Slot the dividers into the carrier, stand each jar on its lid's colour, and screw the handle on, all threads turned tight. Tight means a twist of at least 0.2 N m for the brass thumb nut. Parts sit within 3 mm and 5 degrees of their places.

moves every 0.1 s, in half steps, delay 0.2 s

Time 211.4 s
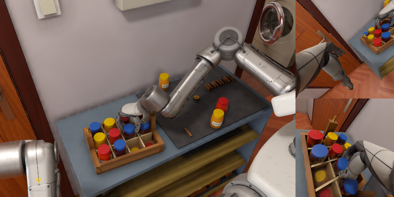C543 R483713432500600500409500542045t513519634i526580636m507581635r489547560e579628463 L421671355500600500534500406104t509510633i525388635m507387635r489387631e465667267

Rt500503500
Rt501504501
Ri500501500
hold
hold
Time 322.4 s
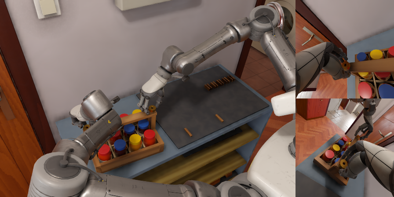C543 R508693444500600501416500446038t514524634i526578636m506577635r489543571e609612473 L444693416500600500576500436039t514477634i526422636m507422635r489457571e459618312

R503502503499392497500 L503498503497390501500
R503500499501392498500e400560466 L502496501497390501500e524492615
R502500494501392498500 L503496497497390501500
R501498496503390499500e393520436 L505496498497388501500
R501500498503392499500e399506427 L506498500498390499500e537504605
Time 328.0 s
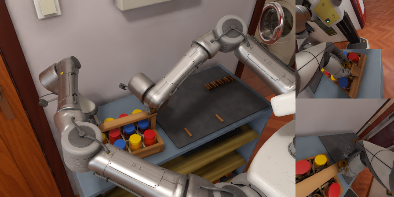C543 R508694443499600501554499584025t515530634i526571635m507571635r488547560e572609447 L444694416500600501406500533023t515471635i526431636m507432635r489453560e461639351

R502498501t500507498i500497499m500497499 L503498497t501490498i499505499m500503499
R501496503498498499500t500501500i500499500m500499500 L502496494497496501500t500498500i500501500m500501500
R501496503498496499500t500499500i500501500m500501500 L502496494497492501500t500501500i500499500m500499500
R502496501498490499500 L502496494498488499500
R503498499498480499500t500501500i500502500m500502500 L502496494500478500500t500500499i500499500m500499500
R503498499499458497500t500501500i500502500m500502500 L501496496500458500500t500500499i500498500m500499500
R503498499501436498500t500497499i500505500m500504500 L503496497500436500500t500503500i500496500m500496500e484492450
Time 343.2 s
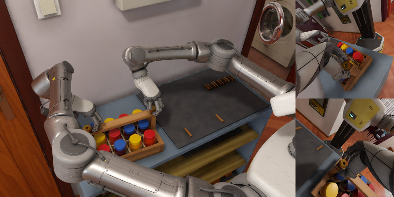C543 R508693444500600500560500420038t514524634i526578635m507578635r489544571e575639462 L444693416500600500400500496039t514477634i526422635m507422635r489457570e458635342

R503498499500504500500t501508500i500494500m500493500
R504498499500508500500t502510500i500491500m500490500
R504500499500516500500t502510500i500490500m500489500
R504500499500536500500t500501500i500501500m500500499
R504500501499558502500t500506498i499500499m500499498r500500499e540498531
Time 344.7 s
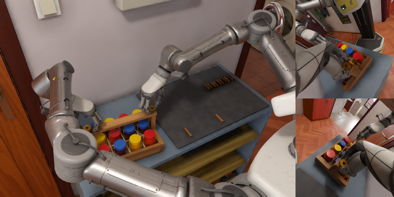C543 R508693444501600500416501446024t515531634i526572635m507570635r489545563e609617475 L444693416500600500400500496038t514476634i526422635m507422635r489456571e458636342

R503496499499552502500t501513497r500501499e489448466
R503498497500550500500t501514497r500501499
R503498497499552502500t501514497
R503498499501554503500t501514496
R501498498501572503500t501514496e482528508
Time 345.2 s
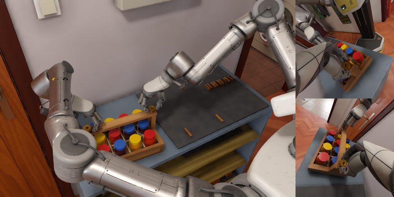C543 R508694444501600500400501492024t515530634i526571635m507570635r489546560e608600466 L444693416500600500400500496038t514476634i526422635m507422635r489456571e458636342

R499498497500596500500t501513496
R499498497500608500500t501513497e431492467
R499496497502610501500t501513497
R498496499502608501500t501513497e408480437
R498496499502610501500t501514496
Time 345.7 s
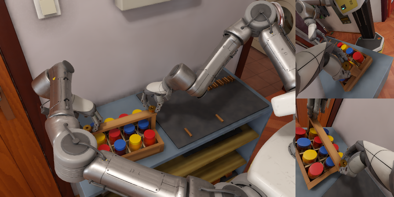C543 R508694444500600499419501558024t515530634i525571635m507570635r489546560e602604466 L444693416500600500400500496038t514476634i526422635m507422635r489456571e458636342

R500496500503610499500t501514496i500497499e409496429
R500498500501610498500t501515496m499497499
R500496500501610498500t501515496e423516436
R500496500501604498500t501514496
R501496498501568498500t501514496
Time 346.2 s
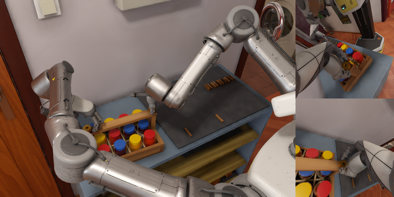C543 R508694444499600500516501599024t515529634i526571635m506569635r489546560e580602450 L444693415500600500400500496038t514476634i526422635m507422635r489456571e458636342

R502496501501528498500t501515496
Rt501514496i499496499m501495498
Rt501514496
R503498499500500500500t501514497
Rt501514497
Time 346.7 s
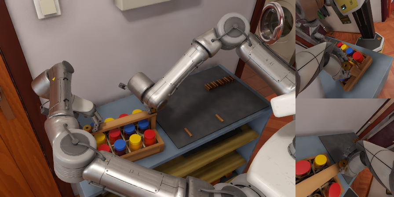C543 R508693443500600501554500584024t515531634i526571635m506570635r489546560e571605442 L444693416500600500400500496038t514476634i526422635m507422635r489456571e458636342

Rt501513497
Rt501513496i499495499
R503498499500500500500t501513496
Rt500513496
Rt500513497
Rt500513497
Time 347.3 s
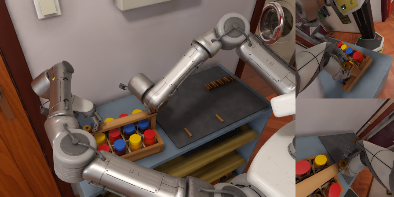C543 R508694443499600502554499584024t515531634i525572635m507571635r489546560e571604442 L444693416500600500400500496038t514476634i526422635m507422635r489456571e458636342

Rt500513497
R502498501t500506498i500497499m500497499
R503496503496498499500t500500499i500499500m500499500 L504498499500498500500
R503496503496494499500t500499500i500501500m500501500 L504500499500492500500
R501496503498488499500 L504498499500488500500
R502496501498474499500t500501500i500502500m500502500 L503498499500476500500
R503498499498454499500t500501500i500502500m500502500 L503498499500454500500
R505498498500430500500t499496499i500505500m500505500r500500501 L503496499500432500500e489486436
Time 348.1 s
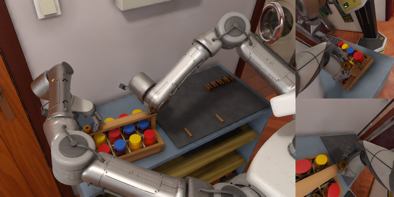C543 R507693444500600501548499588028t515528634i525572635m507572635r489546560e572604443 L444693416500600500401500489038t514476634i526422635m507422635r489456571e458636341

R505498498500410500500t499495499m500505500r500498505 L503496497500414500500
R506498500500396500500t499495499r500497507e568496559 L505496498502402501500e495466407
R506500500498392499500t500498500r500497507 L504496499502398501500
R506500500497396501500r500499506e582514568 L503496499502402501500
R504498499497402501500t500501501 L502498501502408501500
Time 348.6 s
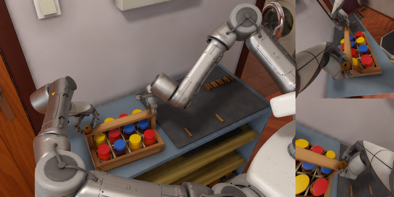C543 R507693444501600501474499597039t514523633i526578635m507578635r489544566e584601453 L444694415500600499433499425038t514476634i526422635m507422635r489456571e455630322

R504498499499408502500 L503498499503416503500e519446466
R504500501499416502500r500500501 L504496499503422503500
R504500501497420501500e554520534 L504496499502428501500
R502498501497424501500 L506498500502432501500e502496494
R502498501497428501500 L504498499502434501500
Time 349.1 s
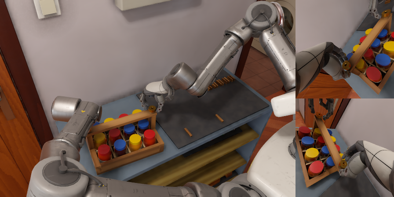C543 R508693443501600501410500543038t514524634i526578635m507578635r489543571e603606467 L444693415500600499508499400038t514476634i526422635m507422635r489456571e460616308

R503500499498432499500e505470485 L503498499502436501500
R502498501498434499500 L503498499502438501500
R499494504499442502500e477462468 L502498501501446503500
R499494502501452503500e496526516 L502498501499454502500
R503500499500454500500 L504498501500456500500
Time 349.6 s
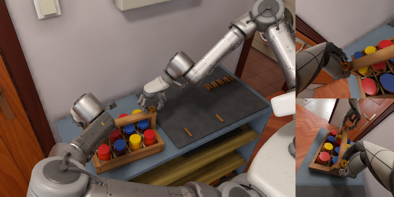C543 R508693443501600500402501480038t514524634i526578635m507578635r489543571e608600466 L444693415500600500562500422038t514476634i526422635m507422635r489456571e459616308

R506500502498454499500 L508498503500458500500
R506498502500444500500 L504498501500450500500
R505498498501422498500 L503498499498428499500
R503500497501404498500e445608516 L503498499497410501500e514486592
R502500501498394499500 L502498501497402501500
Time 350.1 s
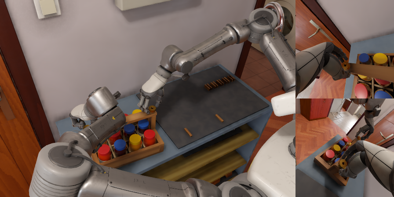C543 R508693444500600501423501437038t514524634i526578635m507578635r489543571e609615474 L444693416501600501590500457038t514476634i526422635m507422635r489456571e459616316

R503500499498392499500e404566472 L502498501497400501500e524492604
R501500496501390498500 L504498499498400499500e531490607
R501498496503390499500 L505496498497400501500
R503498497503390497500e395516432 L503496497497398501500e532508594
R503500499503404497500 L504498499498410499500e532506582
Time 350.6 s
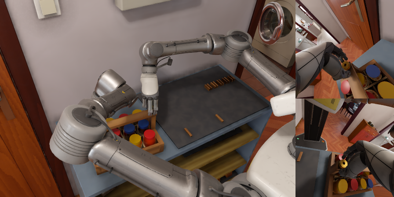C543 R508693444499600499510500401038t514524634i526578635m507578635r489543571e591636472 L444693416500600501589499545038t514476634i526422635m507422635r489456571e464613340

R501498498503444497500 L504498501498450499500
L504496501498484499500
hold
hold
L503498497500502500500t500498500i500503500m500503500
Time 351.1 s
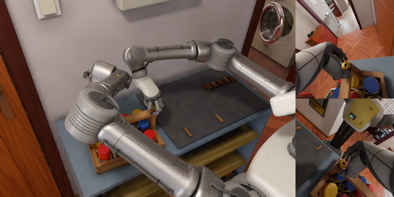C543 R508693443500600499561499421038t514524634i526578635m507578635r489543571e575638462 L444693416500600500555500583038t514476634i526422635m507422635r489456571e470613354

L503500497500506500500t501495500i500506500m500506500
L503498497500510500500t501492500i500509500m500509500
L503496499502516501500t502490500i500510500m500510500
L503496499502534501500t501496501i500505500m500505500
L503498499500554500500t500499499i500503499m500501499e492490469
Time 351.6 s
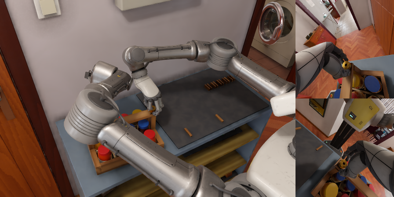C543 R508693444500600500561500420038t514524634i526578635m507578635r489543571e575638461 L444693415500600500560500580026t515472634i526429636m507429635r489456571e470612353

L504500499500570500500t501485495i498509497m499507496r500500499
L504498499500576500500t503470489i497515495m499513494r500500497
L504496499502578501500t504462484i497521493m499518492
L504496499502580501500t504463484i497521492r500500497e480504433
L504496499502580501500t504463484i497522492m499518492r500500497
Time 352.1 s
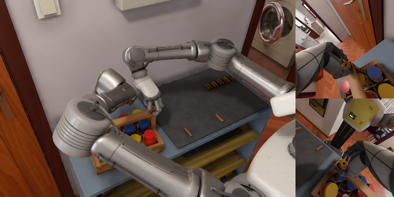C543 R507693444500600500560500420038t514524634i526578635m507578635r489543571e575638461 L444694415500600499594500535022t515469634i525430636m507432635r489456569e466610342

L504496499500578500500t504464485r500500497
L504496499501576498500t504464485r500500497e485514431
L504496499503570499500t504464485r500499497
L504496499503544499500t504464485r500499497
Lt504464484m500519491r500499497
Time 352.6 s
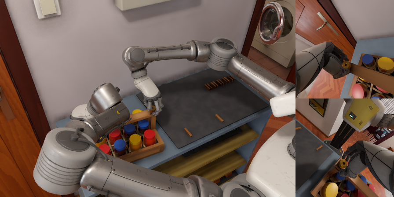C543 R507693443500600500560500420038t514524634i526578635m507578635r489543571e575638461 L444694415500600499595500470021t516468634i527430636m506432635r489456565e462612323

L506496500500502500500t504464484
L506496500500500500500t503464484r500499498
Lt503464484r499498499
L506496500501502498500t504464484
L506496502501518498500t504464484
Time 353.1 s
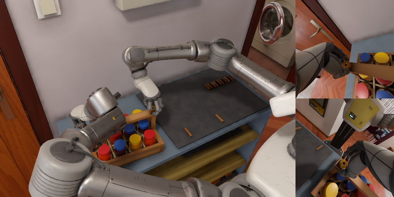C543 R507693444500600500560500420038t514524634i526578635m507578635r489543571e575638462 L444694415499600500587500452021t516468634i527430636m508431635r489454560e461613317

L508496503501536498500t504464484
L508496503500548500500t504464484e498504476
L508496503500552500500t504464484e500502477
L508494501501550498500t504464484e500500481
L508496501501546498500t504464484
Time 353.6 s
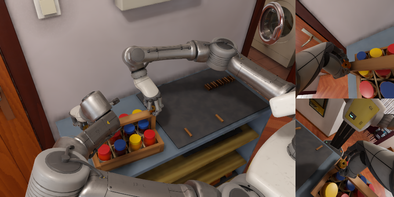C543 R507693443500600500561500420038t514524634i526578635m507578635r489543571e575638462 L444694415499600500574500432021t516468634i527430636m508431635r488453560e460614312

L508496501501546498500t504464484i495523491
L508494501501546498500t504464484
L510496502501544498500t504464484
L508496501501544498500t504464484
L508496501501544498500t504464484
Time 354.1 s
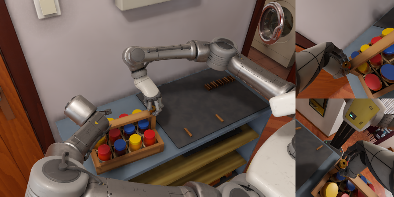C543 R507693444500600500560500420038t514524634i526578635m507578635r489543571e575638462 L444694415499600500537500407022t515468634i526430636m508431635r488453560e461614307

L508496501498544499500t504464484
L508496501498544499500t504464484
L509496499499544497500t504464484
L509496499499544497500t504464484
L509496499499546497500t504464484
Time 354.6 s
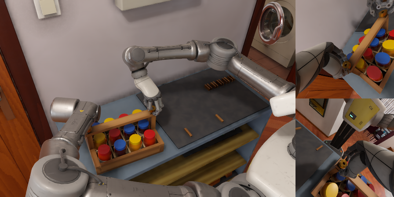C543 R507693444500600500560500420038t514524634i526578635m507578635r489543571e575638462 L444694416499600500496500400022t515469634i525430636m508432635r488453560e460615308

L509494499499548497500t504464484e488532532
L509494499499552497500t503464485i497522492
L511496500499556497500t503464484
L510496497499556497500t503464484
L510494497499536497500t503463484m498518492
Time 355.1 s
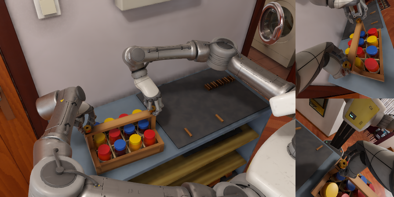C543 R507693444500600500560500420038t514524634i526578635m507578635r489543571e575638462 L444694416499600500449500414022t515469634i525430636m508432635r488453560e457623313

L510494497499514497500t503463485
Lt503463485
Lt503463485
L510496497498504499500t503463484
L508494496498520499500t503463484
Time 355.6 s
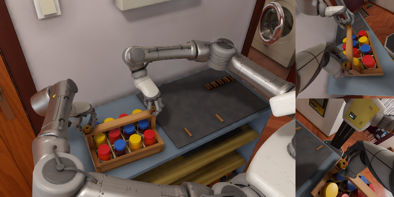C543 R507693444500600500560500420038t514524634i526578635m507578635r489543571e575638462 L444694416500600501432500427021t515469634i525430636m505432635r488453560e456628319

L508494496498538499500t503463484e499516549
L508494496498554499500t502464484
L508494496499562497500t502464484
L508494496499550497500t502463484
L508494496498534499500t502464484i498523491e507510551
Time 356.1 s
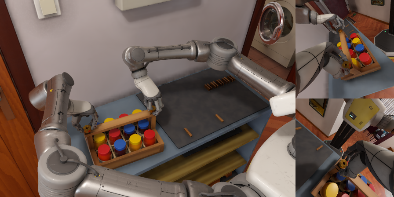C543 R507693444500600500560500420038t514524634i526578635m507578635r489543571e575638462 L444694416499600501413499451021t515469634i524430636m505433635r488453560e456630325

L506496496500496500500t502464484
Lt501464484
Lt501464484
Lt501464484
L505496498t501464484
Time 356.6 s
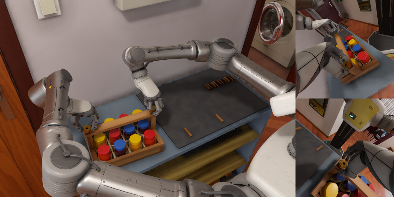C543 R508693443500600500560500420038t514524634i526578635m507578635r489543571e575638462 L444694416499600502408500461021t515469634i525429636m505434635r488453560e456632330

L506496496498502499500t501464484m501515492
L506494496498514499500t500464484
L508494496496528499500t500464484
L508494496494536498500t500465485
L508494496496538499500t500465485m500514493
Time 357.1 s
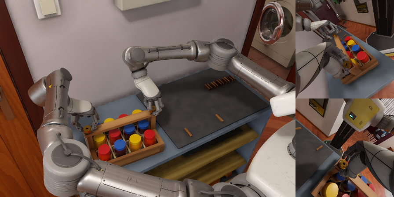C543 R507693443500600500560500420038t514524634i526578635m507578635r489543571e575638461 L444694416499600501406500467020t516468634i525429636m506434635r488453560e456633332

L508494495498526499500t500465485i498524491
L506494494t500465485
Lt499465485m499513494
Lt499465485i496524491
L505498498500500500500t499465485
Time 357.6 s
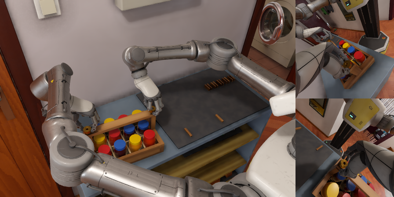C543 R507693444500600500560500420038t514524634i526578635m507578635r489543571e575638461 L444694416500600500401500487019t516468634i527429636m507435634r488453560e457635339

L504498499t499465485
Lt499465485m500512494
Lt499465485
Lt499465485
Lt499481494i498513496m499506497
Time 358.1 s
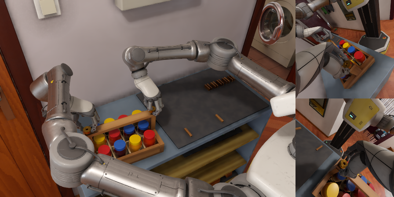C543 R508693443500600500561500420038t514524634i526578635m507578635r489543571e575638461 L444694415500600500401500486019t516468634i526429636m507436634r488453560e457635339

Lt500499500i500500501m499500500
Lt500501500i500499500
Lm501499500
Lt500500499i500500499
Li500499500m500498500
Lt499504500i500495500m500494500
Lt499507500i500492499m500487500r500502505
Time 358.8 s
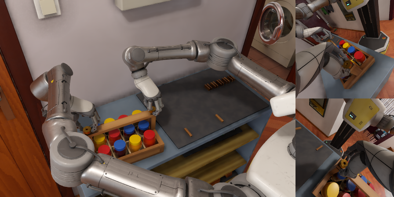C543 R507693444500600500560500420038t514524634i526578635m507578635r489543571e575638461 L444694416500600500401500486024t515471634i526427636m507434634r488453560e457635339

Li500495499r500501505
Lt499503501i500499500m500494501r500501506
Lm500499501r501501505
Lt500499500r501501505
Lt500499500r500502504
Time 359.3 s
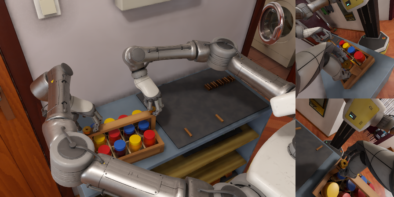C543 R508693444500600500560500420038t514524634i526578635m507578635r489543571e575638461 L444694416500600500401500487040t514477634i526421635m507422635r488454565e457635339

Li500501500r500501502
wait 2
L505496493500502500500t501497500i500504500m500504500
L504494489498504499500t501493500i500508500m500507500
L505494491498504499500t502490500i500510500m500510500
L505496498500504500500t502489500m500511500
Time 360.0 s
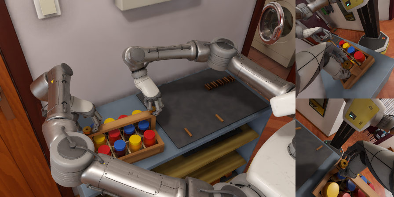C543 R508693444500600500560500420038t514524634i526578635m507578635r489543571e575638461 L444694415500600500401500487037t514476634i526423636m507423635r489457571e457635339

L504498499500504500500t500501500i499502500m500506500
L503498499500504500500t501486496i498509497m500506497r500500499
L503500499500506500500t503471489i497516494m499512493r500500497
L503500499500510500500t504465486i498518493m499514492
L503498499500518500500t504466486m499515493r500500497
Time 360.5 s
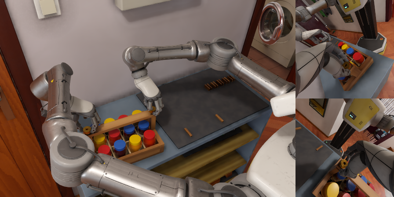C543 R508693444500600500560500420038t514524634i526578635m507578635r489543571e575638461 L444693414501600499400500491024t515471635i526430636m507431636r489457571e457635339

L504496499500528500500t504465486i497519493m500516493r500500497
L504496499500536500500t504462484i496521493m500518492r500500497
L505498498499542502500t504462483i496522492r500500497
L505498498499544502500t504462484r500499497e518504549
L505498498500542500500t504462484r500499497
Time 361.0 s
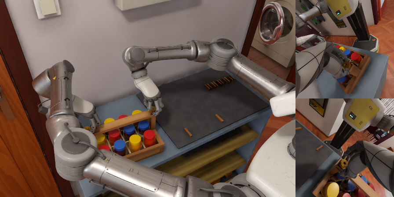C543 R507693444500600500560500420038t514524634i526578635m507578635r489543571e575638461 L444693414501600500400501507021t515469634i526431636m506432635r489456566e459637345

L505498498500528500500t504462484
Lt504462483r500499498
L503498497500500500500t504462483
Lt504462483r500499499
Lt503462484r500499499
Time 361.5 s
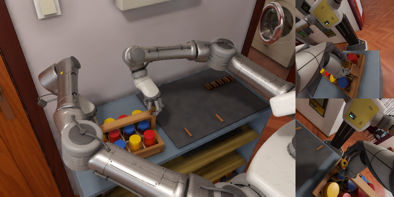C543 R507693444500600500560500420038t514524634i526578635m507578635r489543571e575638461 L444693414501600500407501536021t515469634i525431636m505432635r489455562e461637351

L505498498t503462484
Lt503462484
Lt502466486i497521493m501516493
Lt501484495i499510497m501507497
Lt500501500i501500500m499500500
Li500499500m500499500
Li500499500m500499500
Lt500500499m501499500
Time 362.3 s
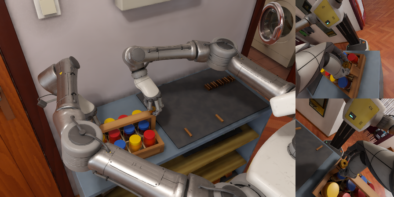C543 R508693444500600500560500420038t514524634i526578635m507578635r489543571e575638461 L444693414501600500406501534023t515470634i525430636m505432635r489454560e461637351

Lt500501500i500498500m500498500
Lt499504500i500495500m500494500r500501502
Lt499507500i500493500m501490500r500501505
Lt499505500i500495499m502492500r500501506
Lt500502500m502497500r500501506
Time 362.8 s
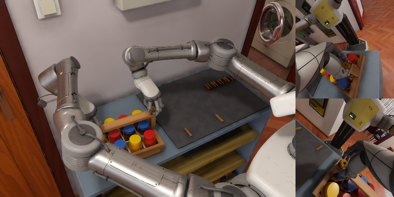C543 R508693444500600500560500420038t514524634i526578635m507578635r489543571e575638461 L444693414501600500406501535032t515474634i525425636m505426635r489454561e461637351

Lt500499500m501501500r500501505
Lr500501504
Lr500501503
hold
hold
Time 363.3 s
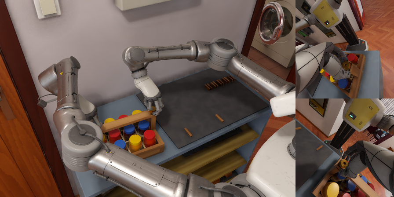C543 R508693444500600500560500420038t514524634i526578635m507578635r489543571e575638461 L444693414501600500406501535038t514477634i525422635m507422635r489456570e461637351

R504498499500502500500t501503500i500498500m500498500 Li500501500
R504498499500504500500t501507500i500495500m500494500
R504498499500508500500t502509500i500492500m500491500
R503498499500516500500t502511500i500490500
R504498501500536500500t501504500i500493500m500501499
R504500501499554502500t500507498i499498499m500495498
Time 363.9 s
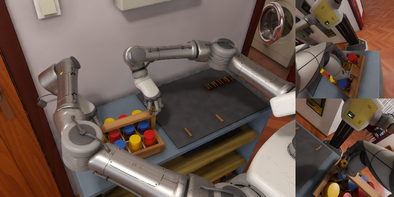C543 R508693443500600500558500418028t515530634i526573635m507574636r489543571e575638462 L444693414501600500406501535038t514477634i525423635m507422635r489457571e461637351

R504500501499566502500t502521492i498491497m499487495r500501498e551492535
R504500501499570502500t504534485i497484494m499480492r500500497
R502498501499568502500t504536483i497481493m499479491r500500497
R502498501499568502500t504536484i497479493m499479492r500500497e556480529
R502498501499568502500t504535484m499479491r500500497
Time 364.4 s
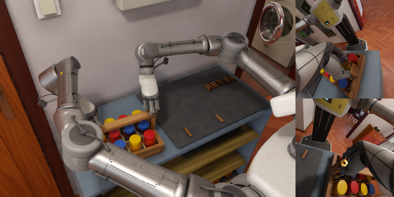C543 R508693443501600501507500400022t516534634i526571635m507573635r489543569e586636470 L444693414501600500406501535038t514477634i525423635m507422635r489457571e461637351

R500498500499562502500t504535484r500500497
R500496500499538502500t504536484r500501497
Rt504536484m500480492r500501497
R499498502500504500500t504536484r500501497
Rt504536483
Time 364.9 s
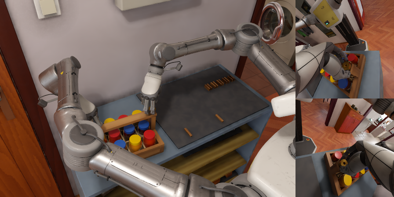C543 R508693443501600500461500408021t516534634i527570635m506572635r489544564e600630476 L444693414501600500406501535038t514477634i525423635m507422635r489457571e461637351

Rt504536483r500501498
R499498502501502503500t504536483
R499498502501516503500t504536483r500502499
R499498502502530501500t504536483e515480501
R499498502500536500500t504536483
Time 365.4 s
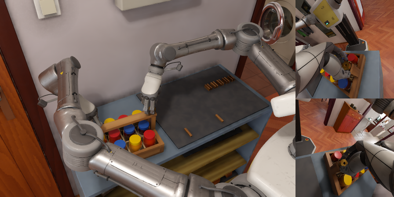C543 R508693443500600500458500409021t516534634i527571635m506572636r489546561e601630476 L444693414501600500406501535038t514477634i525423635m507422635r489457571e461637351

R499498502500536500500t504536484i496480492
R499498502501524503500t504536483
Rt504536483
Rt504536483
R499496504500500500500t504537483
